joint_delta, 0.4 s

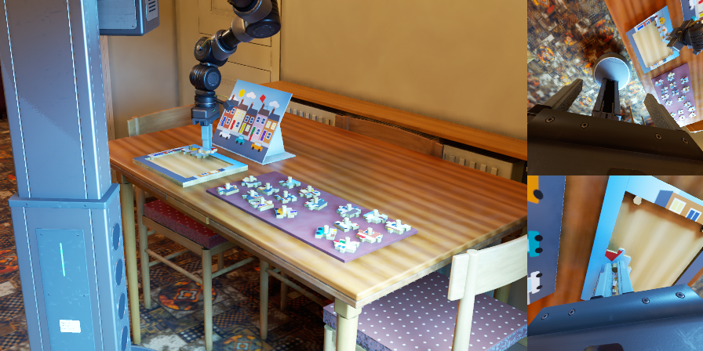R joints 60 27 -101 77 -60 -20 62, 480 -234 836, 0 0 -100, -97 25 0, 10. L joints 121 2 -94 132 -66 21 -137, 316 28 1257, 0 0 -100, 0 -100 0, 110. Torso joints 932. Base. Camera -1392 -494 1420, 94 4 -34, 5 -100 1

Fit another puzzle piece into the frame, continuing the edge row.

R486489496471520502481490 B500500500
